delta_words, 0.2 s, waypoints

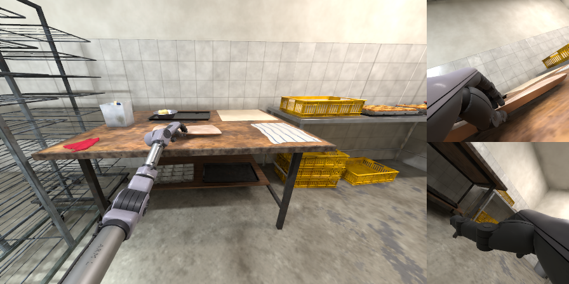R 349 748 -20, 28 75 59, 32 -66 68, 35, tips 99 30 87, 24 81 125, 5 80 125, -13 77 121, -31 61 110. L -176 292 835, 42 62 67, -16 77 -61, 9, tips 15 -35 124, 21 -57 125, 5 -60 125, -12 -63 123, -35 -83 111. Base. Head 52 23. Camera 1180, 0 39 92, 100 0 0

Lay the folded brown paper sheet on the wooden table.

R right 0 open 1t500500500i500500500m500501500r500501500l500501500 L left 1 up 2 near 3 tipnear 2 tipleft 1 open 38t500523500i502479499m500486500r499489498l500502499 B500500500
